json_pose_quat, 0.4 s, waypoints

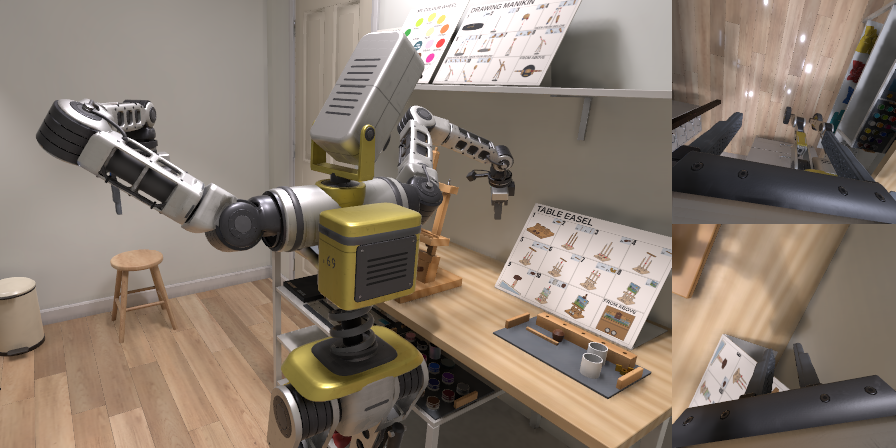R 207 -717 231, 23 -38 -89, 64 -63 44, 27. L 382 315 329, 0 0 -100, 0 -100 0, 110. Base. Camera -727 494 612, 81 -51 -29, -53 -85 3
{"right": {"position": [0.207, -0.717, 0.231], "rotation": [0.227, 0.902, 0.366, 0.036], "gripper": 0.027}, "left": {"position": [0.382, 0.315, 0.329], "rotation": [0.000, 1.000, 0.001, 0.000], "gripper": 0.110}, "base": [0.000, 0.000, 0.000]}

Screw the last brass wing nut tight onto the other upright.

{"right": {"position": [0.067, -0.702, 0.177], "rotation": [0.197, 0.940, 0.278, 0.011]}}
